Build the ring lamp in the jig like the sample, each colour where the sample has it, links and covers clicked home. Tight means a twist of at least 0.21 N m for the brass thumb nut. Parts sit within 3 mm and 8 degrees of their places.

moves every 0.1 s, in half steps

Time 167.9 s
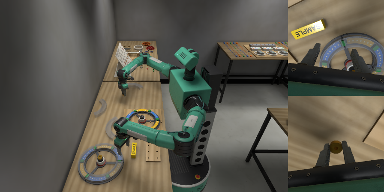C535 R457752609500600501557501418028e505698691 L468747449500600500447500415073e549679404

R563498403498460499500e454492455
R562496405498462499500
R562498405500462500500
R562498405500462500500
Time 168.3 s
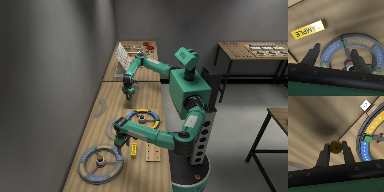C535 R469752589499600500577501437028e495697681 L468747449500600500447500415073e549679404

R562498405500460500500
R562498405498460499500
R564498406498460499500e449492413
R563498408498464499500
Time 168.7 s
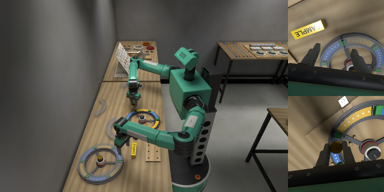C535 R481752569500600500592500461028e483696665 L468747449500600500447500415073e549679404

R562498405500466500500
R562498407500472500500
R560498411498480499500
R552500423498488499500
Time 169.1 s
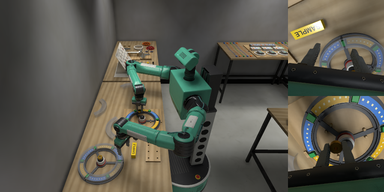C535 R493752550500600500598500478028e474695643 L468747449500600500447500415073e549679404

R538504445
R523504469
R511502490
hold
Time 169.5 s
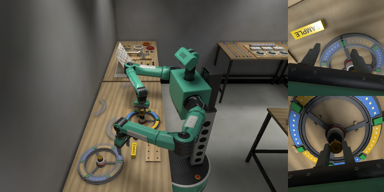C535 R497753543500600500598500479028e472696633 L468747449500600500447500415073e549679404

hold
hold
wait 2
R500500504
hold
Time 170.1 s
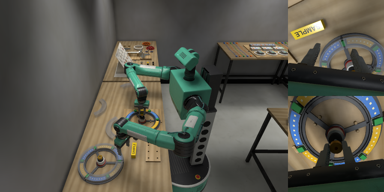C535 R497753544500600500598500479028e472696633 L468747449500600500447500415073e549679404

hold
hold
R503506503
R503512503499500502500
R501514503
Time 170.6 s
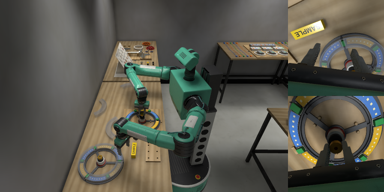C535 R497755544500600500598500479028e472697633 L468747449500600500447500415073e549679404

R501512503
R501510503
R501510503
Re501496498
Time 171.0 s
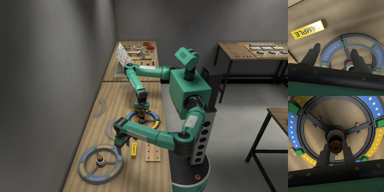C535 R497757544499600500598501479028e472699633 L468747449500600500447500415073e549679404

hold
hold
hold
R501500503500544500500
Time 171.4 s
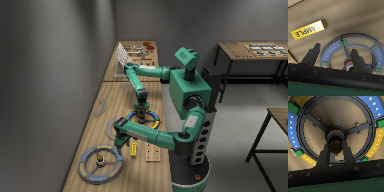C535 R497757544499600500598501479028e472697633 L468747449500600500447500415073e549679404

R501500503500586500500
R501500503500606500500
R501500503499608502500
R501500503499608502500
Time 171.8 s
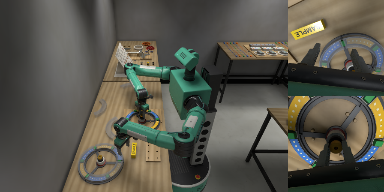C535 R497757544499600500564500423028e472698633 L468747449500600500447500415073e549679404

R501500503498610499500
R501500503498610499500e501500498
R501500503500610500500 Le496502500
R501500503500608500500
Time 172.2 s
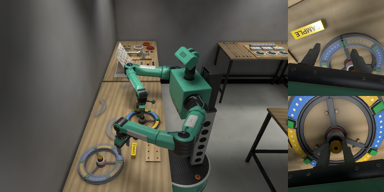C535 R497757544499600500490500400028e472698633 L468747449499600500447500415073e549678404

R501500503500608500500e500500500
R501500503497608501500
R501500503499610502500
R501500503500608500500
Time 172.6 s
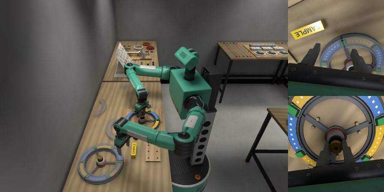C535 R497757544499600500423499436028e472698633 L468747449500600500447500415073e549679404

R501500503500608500500
R501500503497608501500e500498504
R501500503497608501500
R501500503500610500500
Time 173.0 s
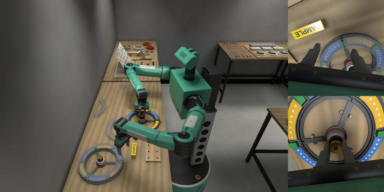C535 R497757544499600499400499507028e472698633 L468747449499600500447500415073e549679404

R503500503500610500500
R503500503500610500500e500498500
R503500503500608500500
R501500503500608500500
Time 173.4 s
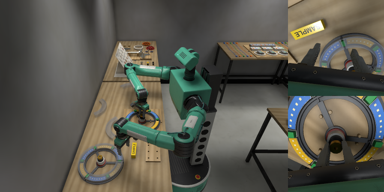C535 R497757544499600500434499575028e472698633 L468747449500600500447500415073e549679404

R501500503500608500500
R501500503498610499500
R501500503498610499500e501498503
R503500503500610500500
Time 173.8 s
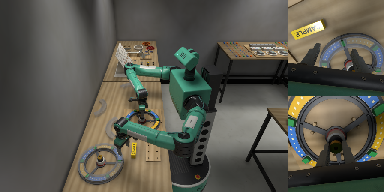C535 R497758544499600500506500600028e472698633 L468747449500600500447500415073e549679404

R503500503500608500500
R503500503500608500500
R503500503500602500500
R503500503500566500500
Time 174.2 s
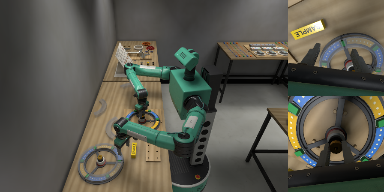C535 R497758544499600500573501568027e472698633 L468747449500600500447500415073e549679404

hold
R503500503500504500500
hold
hold
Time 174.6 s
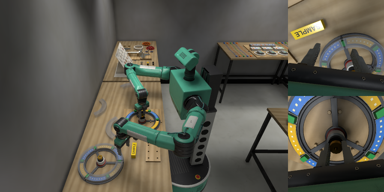C535 R497758544499600500581501559027e472698633 L468747449500600500447500415073e549679404

R501498503500500500500
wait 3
R501498503500496500511
R503500503500488500500
R503500503500454500500
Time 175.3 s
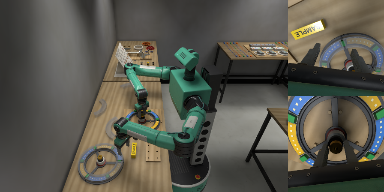C535 R497758544499600500579501562038e472698633 L468747449500600500447500415073e549679404

R502500501500418500500
R502498501500398500500
R502498501500394500500
R501498503499390502500e501498503
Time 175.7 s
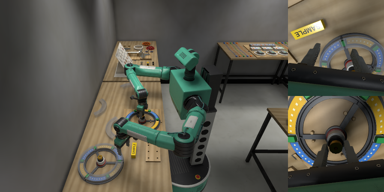C535 R497758544500600500525500597038e472699633 L468747449500600500447500415073e549679404

R501500503499390502500
R503498503500390500500
R502496501500390500500
R501498503500390500500e500500500
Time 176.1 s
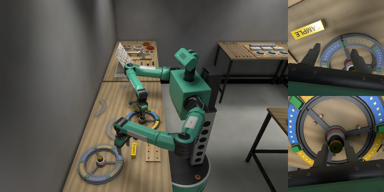C535 R497758544499600500449500586038e472699633 L468747449500600500447500415073e549680404

R501500503502392501500
R501500503499392502500
R504500502500390500500
R501498503500390500500
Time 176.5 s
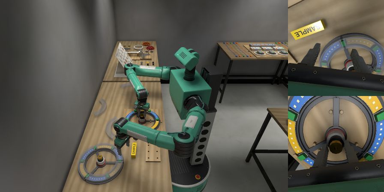C535 R497758544499600500403499525038e472699633 L468747449500600500447500415073e549679404

R501498503500390500500e501496503
R501500503500392500500
R502498501500390500500
R502496501500390500500
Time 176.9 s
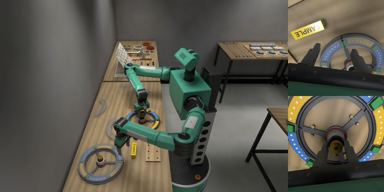C535 R497758544499600500414499449038e472699633 L468747449500600500447500415073e549680404

R501498503500390500500e501496498
R501500503500392500500
R501500503499390502500
R504500502500390500500
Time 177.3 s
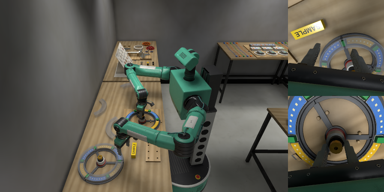C535 R497758544499600499475499403038e472699633 L468747449500600500447500415073e549680404

R504498502502390501500
R502498501502390501500
R501498503500390500500
R501498503500390500500e500496504
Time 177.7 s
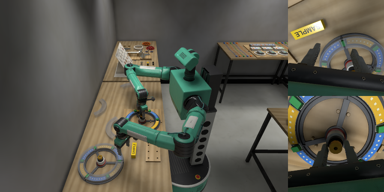C535 R497758544499600500551500414038e472699633 L468747449500600500447500415073e549680404

R503500503500390500500
R501498503500390500500
R502498501500398500500
R501498503500434500500
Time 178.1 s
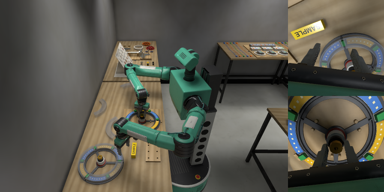C535 R497758544500600499596500473038e472699633 L468747449500600500447500415073e549680404

hold
hold
hold
R502500501499502502462
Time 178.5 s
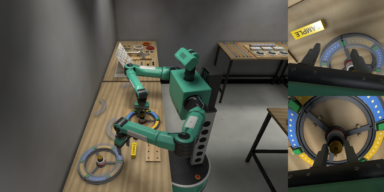C535 R497758544500600499599500485038e472699634 L468747449500600500447500415073e549680404

R502500501499510502500
R501498503500544500500
R501498503500582500500e500494500
R501498503500604500500
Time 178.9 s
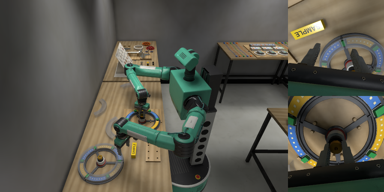C535 R497758544499600500585501448027e472699633 L468747449500600500447500415073e549680404

R501498503500608500500
R501498503498610499500
R501498503498610499500
R501498503500610500500
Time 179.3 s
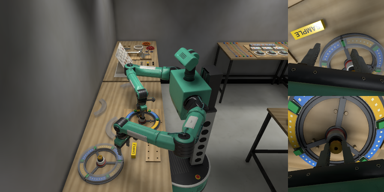C535 R497758544499600500524500403027e472699633 L468747449500600500447500415073e549680404

R501498503498610499500
R501498503497610501500e500496504
R501498503499610502500
R501498503497608501500
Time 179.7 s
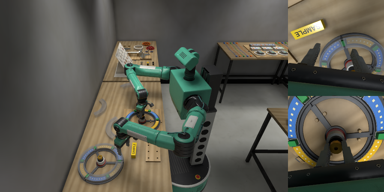C535 R497758544499600500448499415027e472698633 L468747449500600500447500415073e549679404

R501498503497608501500
R501498503499610502500
R501498503499612502500e500494500
R501498503499610502500
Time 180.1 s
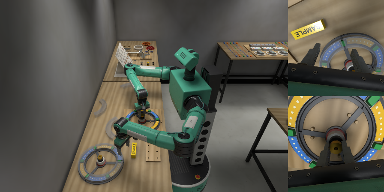C535 R497758544499600500403499476027e472699633 L468747449500600500447500415073e549679404

R501498503499610502500
R501498503499610502500
R501498503499610502500
R502498501499610502500
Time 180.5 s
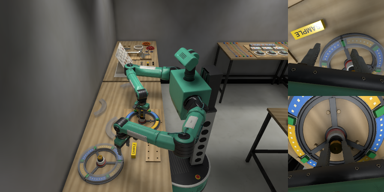C535 R497758544499600500414499552027e472699633 L468747449500600500447500415073e549680404

R501498503499610502500
R501498503499610502500e500496500
R501498503499610502500
R501498503499610502500
